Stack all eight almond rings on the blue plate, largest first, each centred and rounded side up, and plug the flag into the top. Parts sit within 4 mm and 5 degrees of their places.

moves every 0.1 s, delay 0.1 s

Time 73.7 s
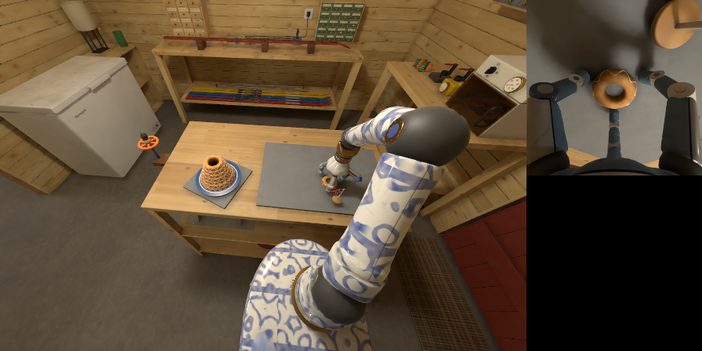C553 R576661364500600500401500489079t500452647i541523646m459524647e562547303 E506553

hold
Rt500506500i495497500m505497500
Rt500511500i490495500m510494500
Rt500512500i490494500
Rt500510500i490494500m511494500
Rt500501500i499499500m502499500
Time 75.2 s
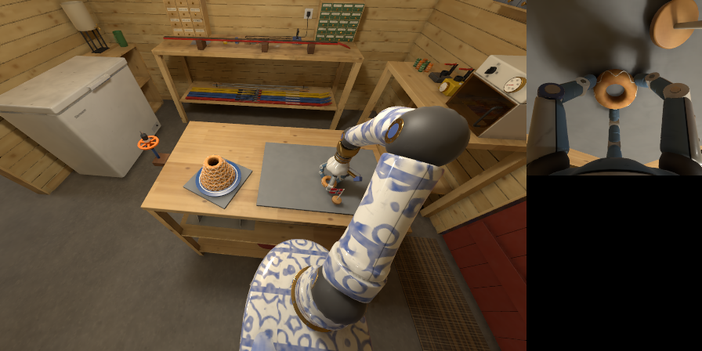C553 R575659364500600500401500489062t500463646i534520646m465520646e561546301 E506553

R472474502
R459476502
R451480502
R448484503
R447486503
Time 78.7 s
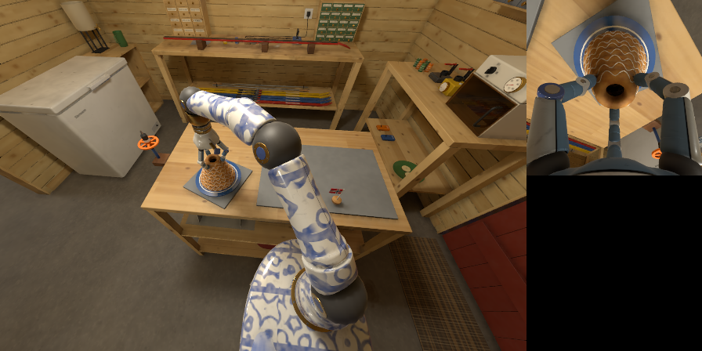C553 R449631371500600500401500489061t500463646i535519646m466520646e507562314 E506553

R500501500t500504499i495497499m504498499
Rt500500499i501500500m500501500
Rt500499500m500501500
Rt500498500i502501500m499501500
Rt500498500i502501500m498501500
R500499500t500497500i502501500m497501500
R501493500t500493500i505503500m495503500
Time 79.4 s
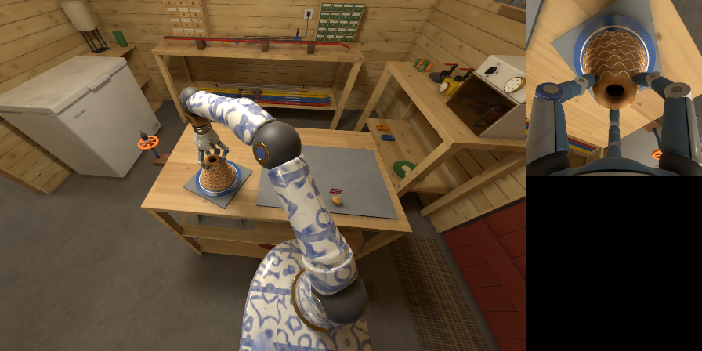C553 R449632371500600500401500489067t500460646i537521646m464521646e507562314 E506553

R505486499i504502500
R518481496i503502500
R533482492
R546488489
R552495487
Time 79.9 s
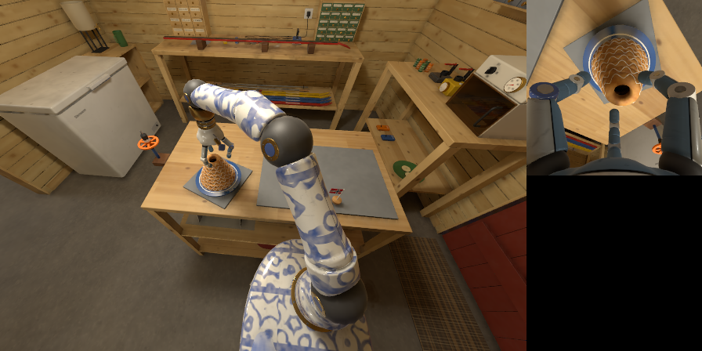C553 R459625369500600501401500489077t500453646i541523646m459524646e516552308 E506553

R554499486
R554500486
R554501487
R554501487
R554501487
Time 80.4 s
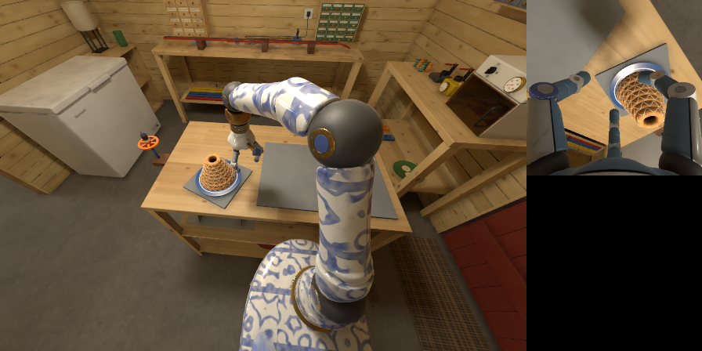C553 R488625361500600501401500489078t500453646i541523646m459524646e532539294 E506553

R554501487
R554501487
R554501487
R554501486
R553501487
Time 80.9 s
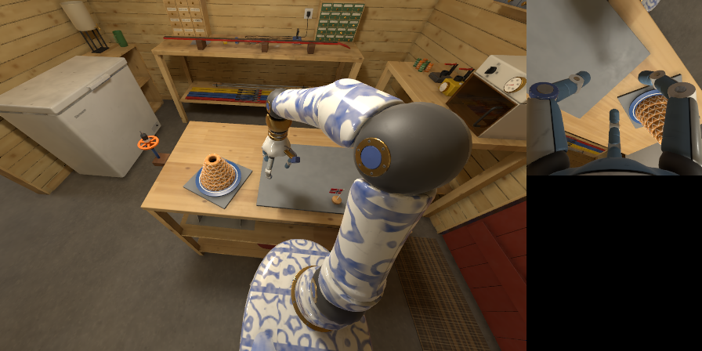C553 R520625353500600500401500489078t500453646i541523646m459524646e540533280 E506553

R553501487
R554501487
R554501487
R554502487
R554502487
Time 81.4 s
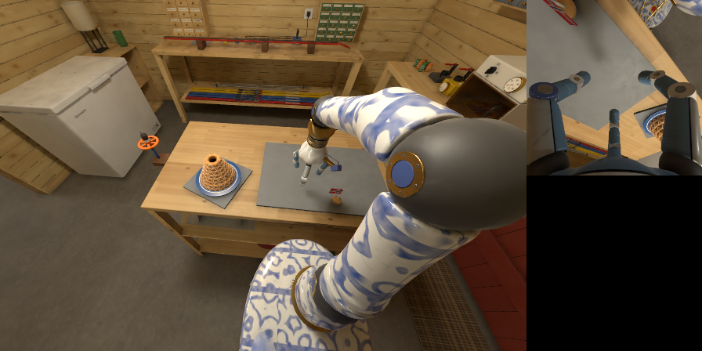C553 R545626347499600500401499489078t500453646i541523646m459524646e543532272 E506553

R553503487
R552505487
R548509488
R537514491
R522516495
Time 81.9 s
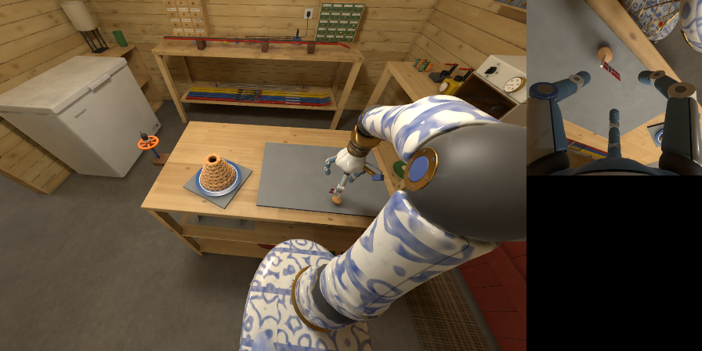C553 R572630340499600500401499489078t500453646i541523646m459524646e547532273 E506553

R510511498
hold
hold
hold
R500500500
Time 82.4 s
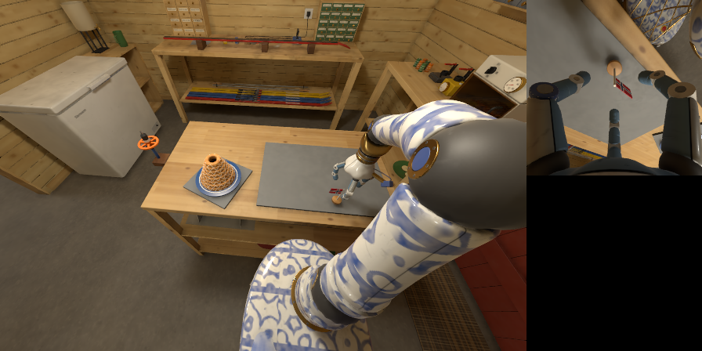C553 R576633339500600500401500489078t500453646i541523646m459524646e548532274 E506553

R500501500t500503500i498499500m502499500
R500509500t500508500i493496500m507496500
R499519500t500512500i490494500m510494500
R499530500t500510500i490494500m510494500
R499537500500500499500t500503499i495498499m504497499
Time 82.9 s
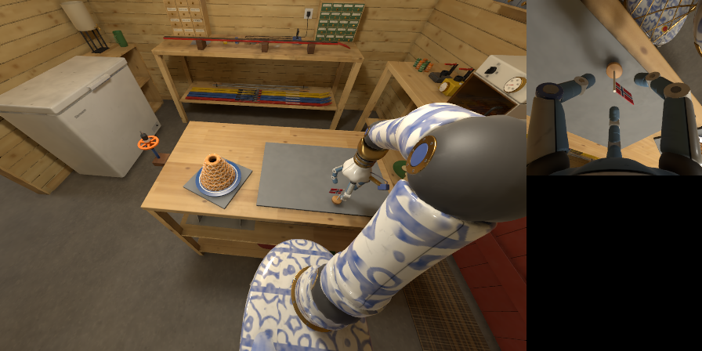C553 R576641340500600500401500489057t500464646i532518646m468519646e550533278 E506553

R500538499t500501500i499500500m501499500
R500534499i499500500m501500500
R500524499t500504499i495497499m505497499
R500515499t500501500i499499500m501499500
R500507500t500501500i498499500m502499500
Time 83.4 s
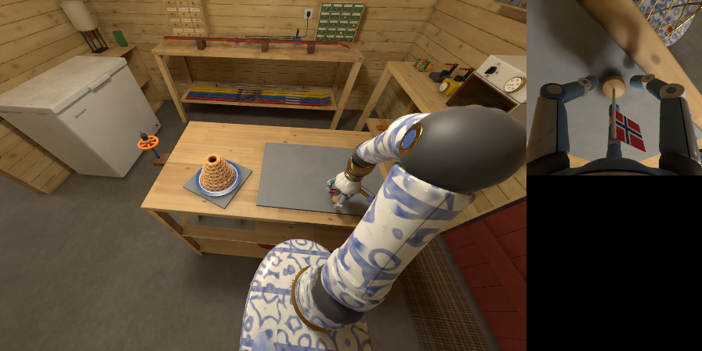C553 R576657339501600499401501489049t500467646i528516646m472516646e554537286 E506553

Rt500504500i495497499m505497499
R500500500t500500501i499500500m501500500
Ri502501501m499501501
Rt500501500i500500501m500500501
Rt500508500i494496501m506497501
R500500500t500512500i490494500m510494500
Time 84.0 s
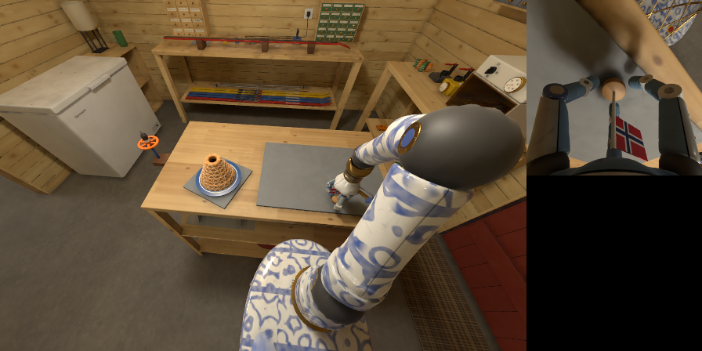C553 R576657339501600500401501489044t500470646i526515647m474515647e554537287 E506553

Rt500512500i490494500m510494500
Rt500501499i498499499m502498499
Rt500506496i491495495m509494495
Rt500512493i483490490m517490490
Rt500516493i481489489m520489489
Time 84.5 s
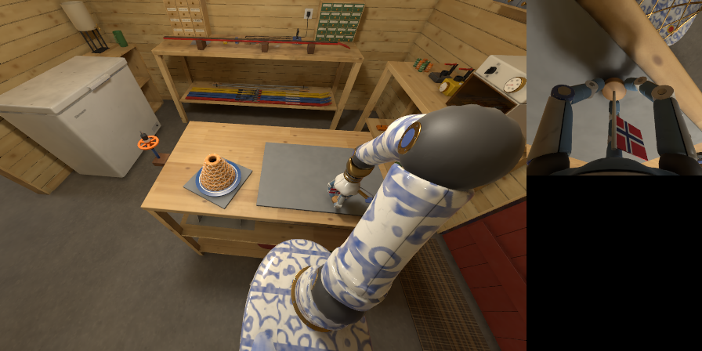C553 R576657339501600500401501489032t500476646i521512646m479512646e554537287 E506553

hold
Ri482490491
hold
hold
R499492500
R496483501
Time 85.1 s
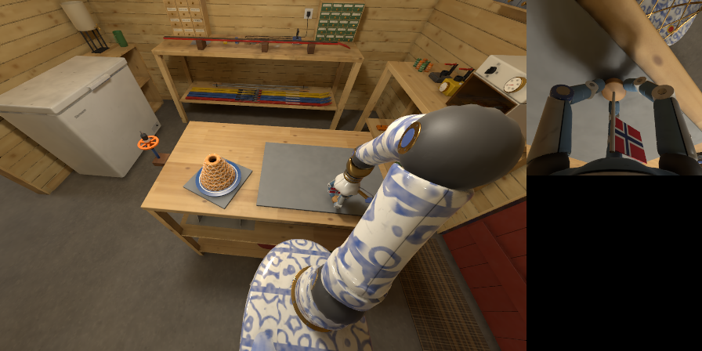C553 R576657339501600499401501489031t500476646i520511646m479512646e554537286 E506553

R484476504
R471473508
R458476511
R451481512
R447484513
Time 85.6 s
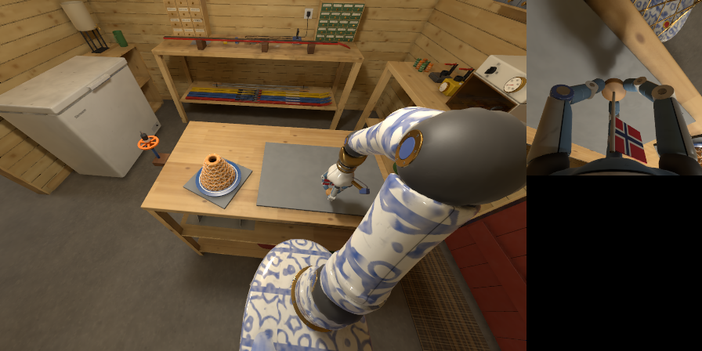C553 R562645343501600500401501489031t500476646i520511646m479512646e547533279 E506553

R447485513
R447486513
R446486513
R446486513
R446486513
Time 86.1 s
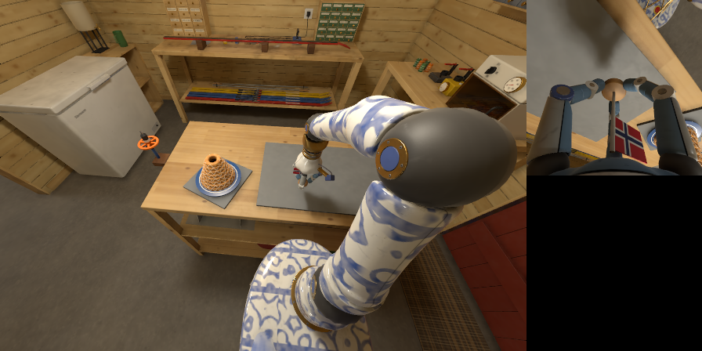C553 R533637350502600500401502489031t500476646i520511646m479512646e541534281 E506553

R447486513
R447486513
R446486513
R446486513
R446486513
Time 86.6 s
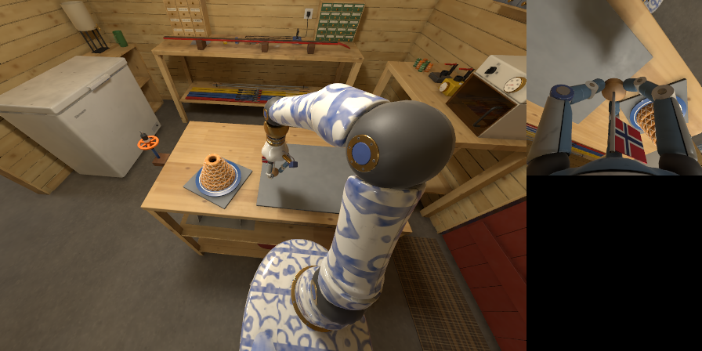C553 R505629357502600500401502490031t500476646i520511646m479512646e534537290 E506553

R447486513
R446486513
R447486514
R447486513
R447486513
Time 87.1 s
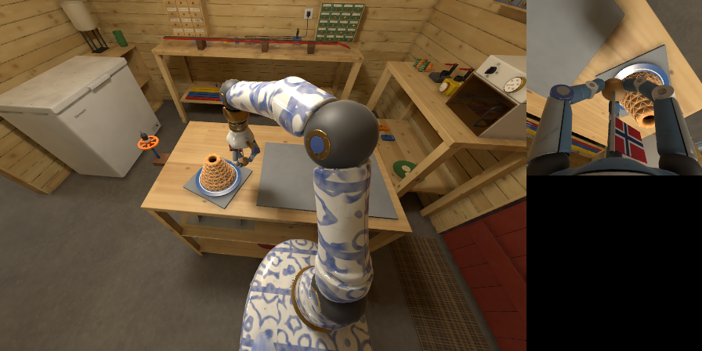C553 R476621364502600500401502490031t500476646i520511646m479512646e522546302 E506553

R448489513
R450492513
R459499510
R472506507
R486506504
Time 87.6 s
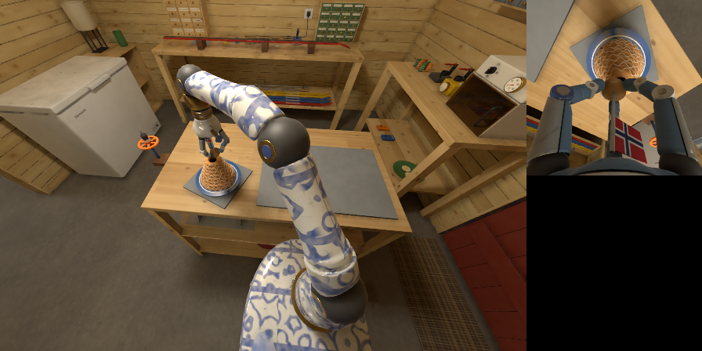C553 R450618370502600500401502490031t500476646i520511646m479512646e506561312 E506553

hold
hold
hold
hold
Ri482491492m519488490
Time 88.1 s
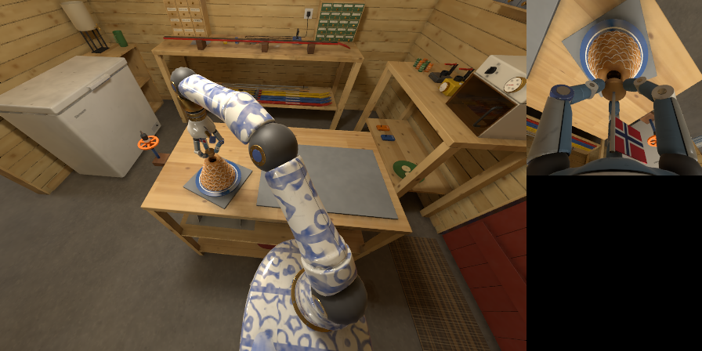C553 R449619370501600500401501490031t500476646i520511646m479512646e505562313 E506553

R501504500
R501511500501500501500
R501515500
R501513500
R500510500
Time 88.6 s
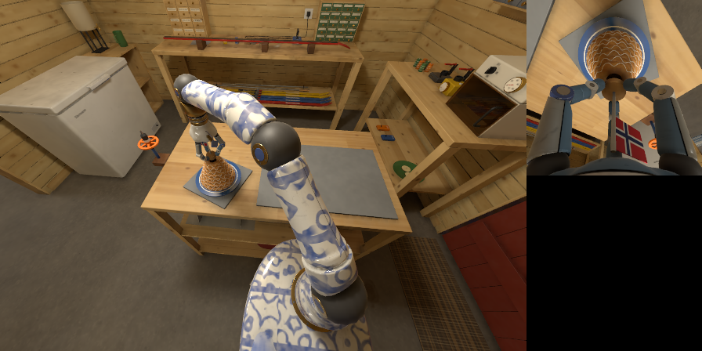C553 R449624371500600501401500489031t500476646i520512646m479512646e506561313 E506553

R500508500
R500509500
R500509500
R500507500
R500505500
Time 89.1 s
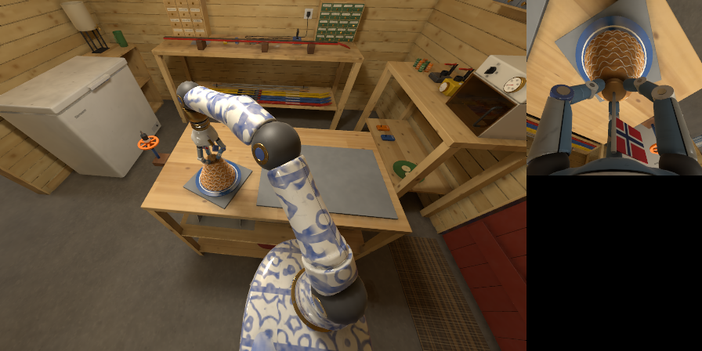C553 R449628371500600501401500490031t500476646i520512646m479512646e506561313 E506553

hold
hold
R500500500
R500497500
R500497500
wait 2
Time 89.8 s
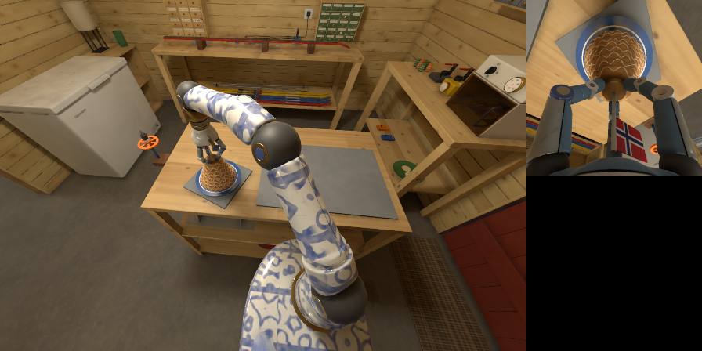C553 R449627371500600501401500490031t500476646i520512646m479512646e506561313 E506553

hold
R500500500
R500501500i483489491m520489490
hold
R501501500
hold
R500500500
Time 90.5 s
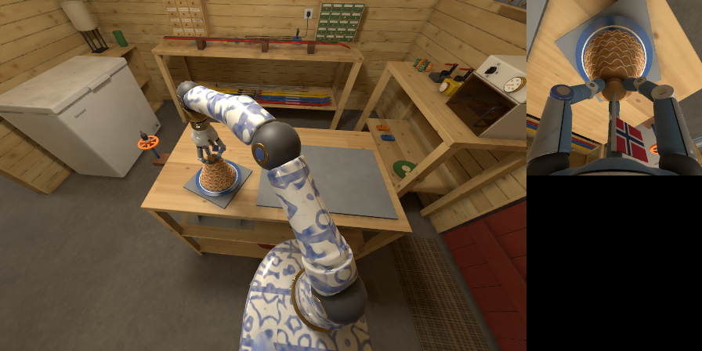C553 R449627371500600501401500490032t500476646i521511646m479512646e506561313 E506553

Rt500511496i486493494m515491493
R500501500t500504499i495497498m505497498
Rt500499500i501500500m499500500
Rt500499500i501501500m499501500
Rt500498500i501501500m499501500
Rt500498500i502501500m498501500
R500500500t500494500i506503500m495503500
R500495500t500489500i512507500m488507500
R500488500t500484500i518511500m482510500
